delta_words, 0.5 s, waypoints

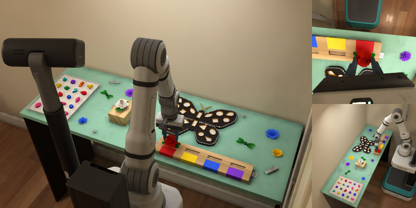R 0 1196 1139, 0 100 0, -96 0 27, 41. Base. Camera 1267, -4 66 75, 100 5 0

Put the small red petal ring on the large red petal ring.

R down 13 close 11 B500500500
